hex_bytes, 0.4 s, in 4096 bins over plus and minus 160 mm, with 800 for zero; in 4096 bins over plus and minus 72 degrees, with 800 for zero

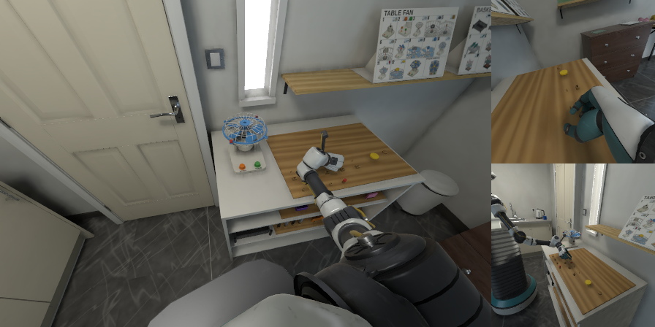R 425 634 607, 20 69 69, 96 0 -28, 11, tips 15 29 125, 15 65 126, 6 43 74, -10 40 66, -21 39 59. Base. Head -26 47. Camera 705, 0 74 67, 100 0 0

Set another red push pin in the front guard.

75B7FE8B1800800800E41800800800800800800800800800800800800800800800800800800800800
